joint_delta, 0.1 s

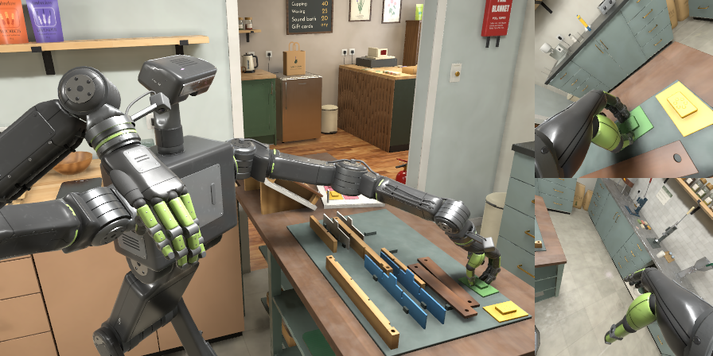R joints 141 69 -88 114 -79 102 -133, 360 -299 396, 0 1 -100, 100 0 0, 96, tips 15 -12 123, 21 106 124, 4 106 125, -13 107 122, -28 104 102. L joints 75 37 -77 49 43 -71 72, 663 438 28, 0 0 -100, -58 -81 0, 24, tips 16 -25 124, 23 -66 125, 6 -62 125, -10 -40 64, -21 -39 57. Torso joints 453. Base. Camera 791 -625 687, -57 74 -36, 80 60 -3

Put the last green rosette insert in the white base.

Rt500500500 L509504504510501486495484t500493498i500503499m500506498r500500497l500499498 B500500500
